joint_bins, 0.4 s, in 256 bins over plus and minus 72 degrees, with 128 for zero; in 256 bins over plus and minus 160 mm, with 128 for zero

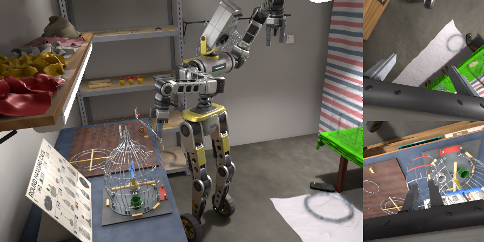R joints 90 8 80 91 -94 -89 19, 295 -603 234, -10 -17 -98, 88 -48 -1, 21. L joints 158 20 -127 75 -30 105 -139, 378 136 531, 0 0 -100, 0 100 0, 110. Torso joints 483. Base. Camera 1285 -1311 791, -70 60 -38, 67 74 -6

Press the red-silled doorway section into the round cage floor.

130 150 127 69 130 126 165 0 128 128 128 128 128 128 128 255 128 128 128 128
